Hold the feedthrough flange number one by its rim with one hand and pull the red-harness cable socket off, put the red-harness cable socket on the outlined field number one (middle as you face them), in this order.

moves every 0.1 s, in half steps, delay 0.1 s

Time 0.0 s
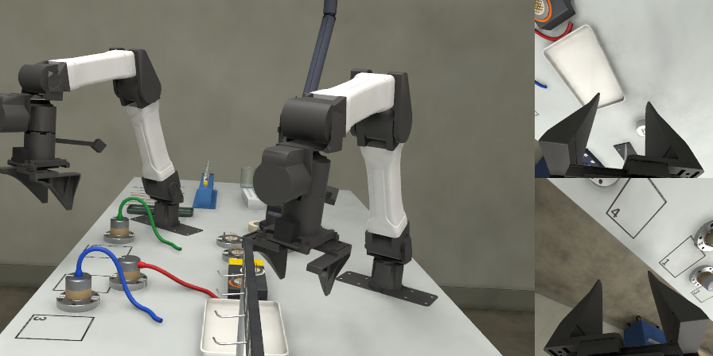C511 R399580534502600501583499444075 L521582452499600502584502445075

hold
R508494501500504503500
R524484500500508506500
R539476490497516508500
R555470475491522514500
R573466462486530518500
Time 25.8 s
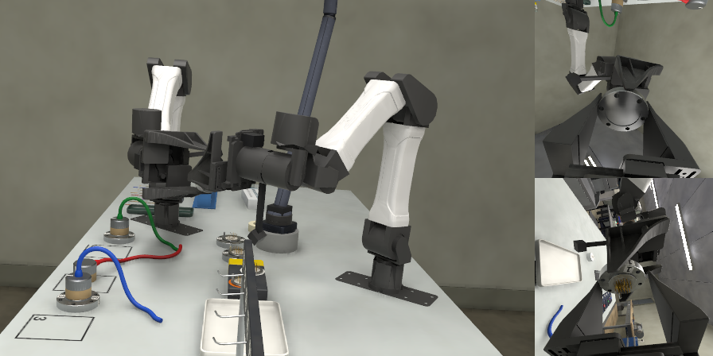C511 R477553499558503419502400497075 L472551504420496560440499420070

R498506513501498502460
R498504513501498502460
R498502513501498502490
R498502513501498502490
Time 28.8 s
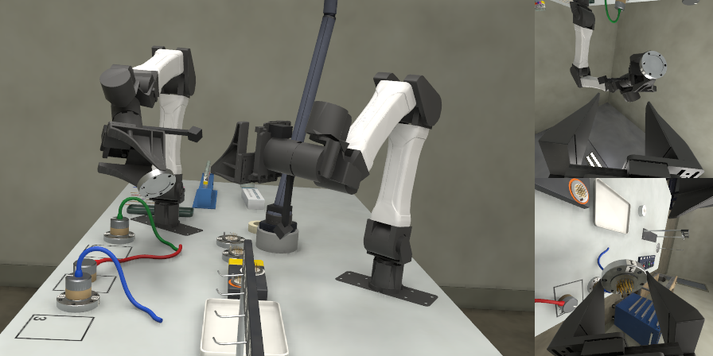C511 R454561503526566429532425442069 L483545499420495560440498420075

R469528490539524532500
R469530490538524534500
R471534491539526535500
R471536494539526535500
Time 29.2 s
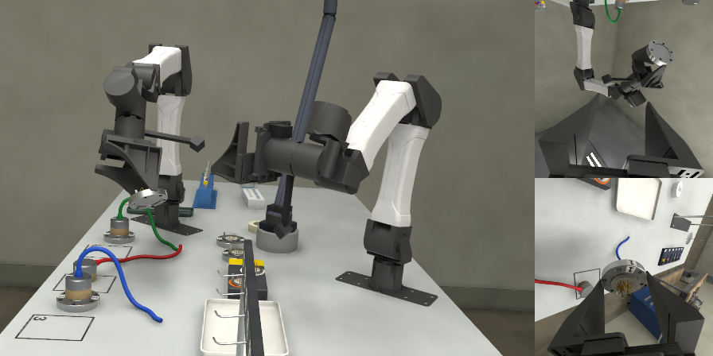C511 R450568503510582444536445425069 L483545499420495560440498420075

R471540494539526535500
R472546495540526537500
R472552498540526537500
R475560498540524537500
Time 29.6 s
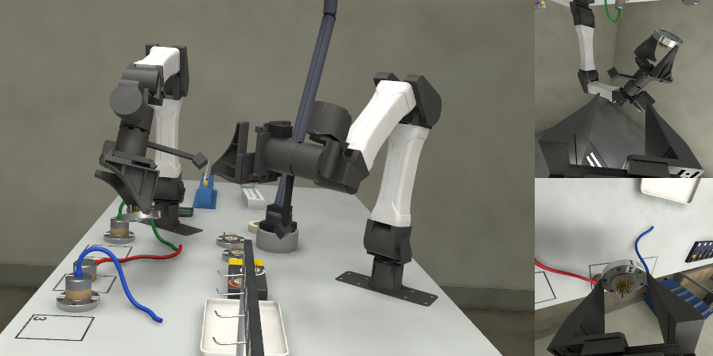C511 R447576503492593463536468412069 L483545499420495560440498420075

R477570501537522536500
R477588504529520530500
R478604506520516523500
R480602502
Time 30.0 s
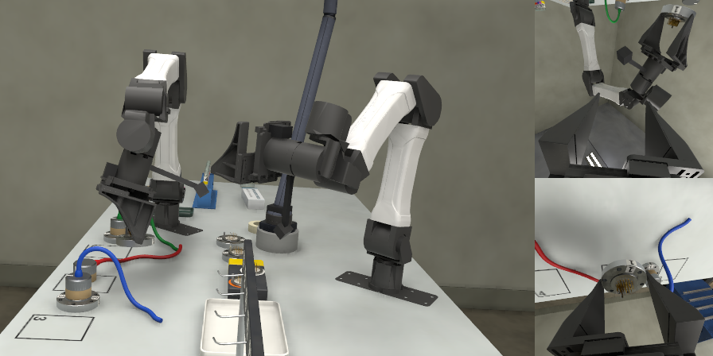C511 R444588504476596485531493405069 L483545499420495560440498420075

R483598499502508511500
R489590494498504507500
R491574484494504505500
R493556480493502504500
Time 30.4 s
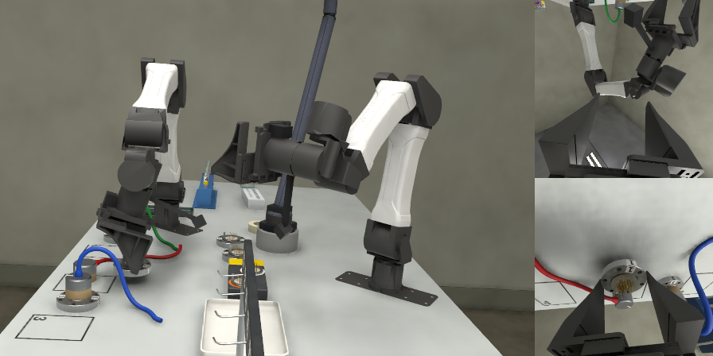C511 R443602508471596495528503404069 L483545499420495560440498420075

R494540481
R495532483493502504500
hold
hold
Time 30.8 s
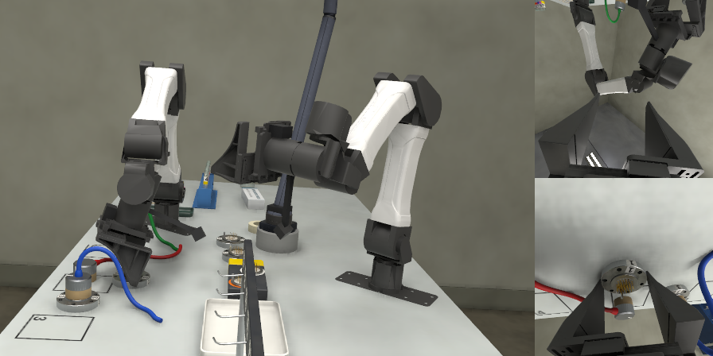C511 R442606507471595494528502404069 L483545499420495560440498420075

R496514493497502503510
R499498496498500501500
R498474494496502501500
R499448496494502502500
R503426497
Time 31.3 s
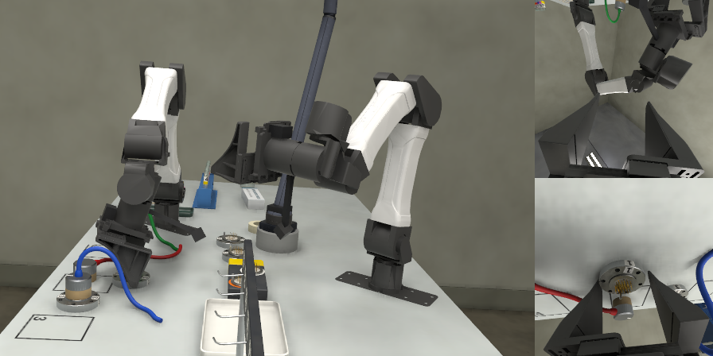C511 R442606507471595493528501404075 L483545499420495560440498420075

R509404495
R520382496
R534370505
R547370517
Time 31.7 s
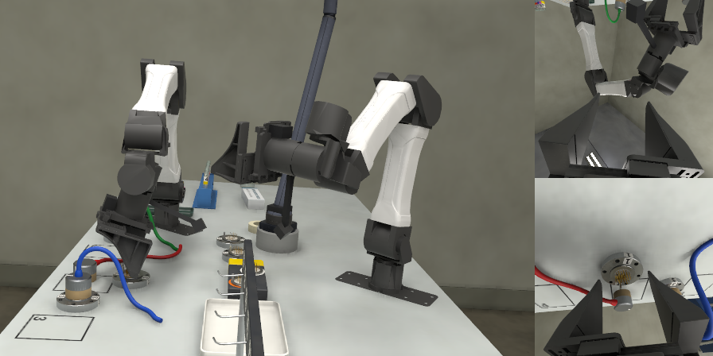C511 R443600506471595493528501404075 L483545499420495560440498420075

R555380529
R553398536
R546414537
R536432532
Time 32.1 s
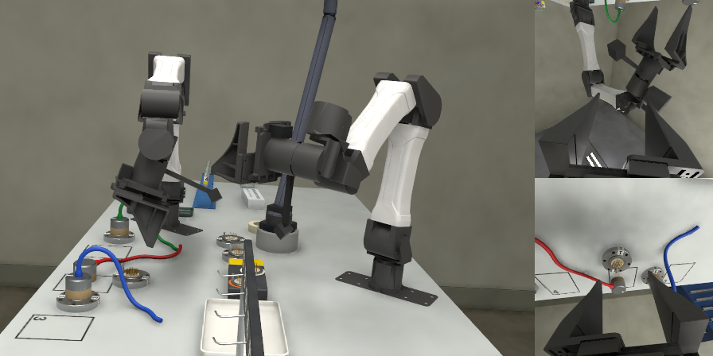C511 R450585507471595489529498404075 L483545499420495560440498420075

R527444527
R516454518
hold
hold
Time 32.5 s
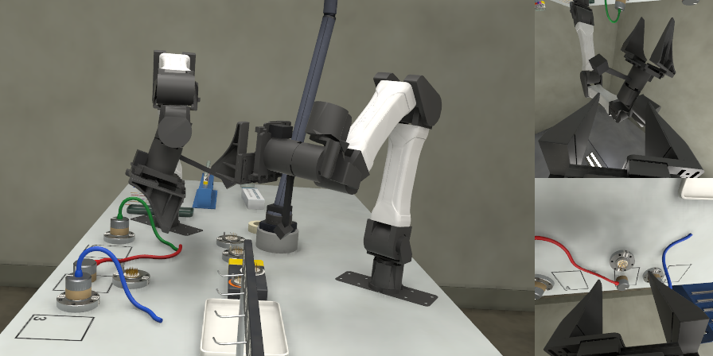C511 R455580510471595492529501404075 L483545499420495560440498420075

hold
hold
hold
hold
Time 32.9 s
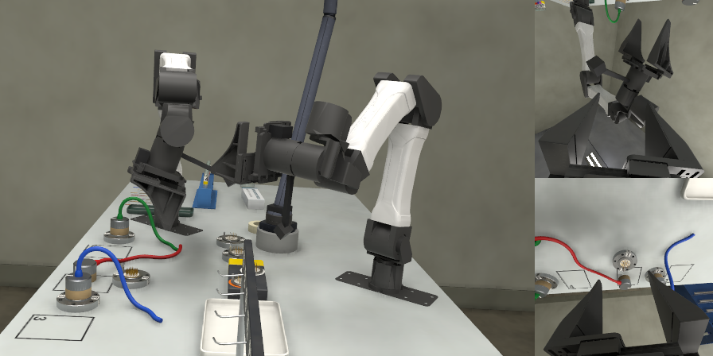C511 R455579512471595494528502404075 L483545499420495560440498420075

hold
R502474496
hold
hold
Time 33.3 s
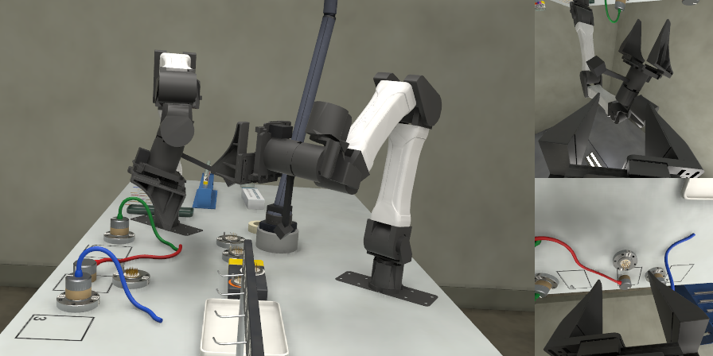C511 R455579512471595494528503404075 L483545499420495560440498420075

hold
hold
hold
hold
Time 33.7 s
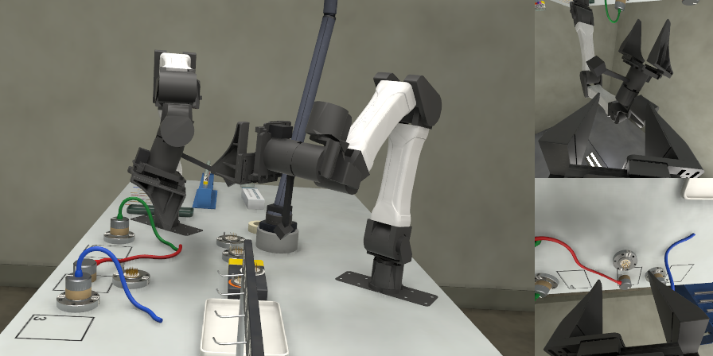C511 R455579512471595494528502404075 L483545499420495560440498420075

done
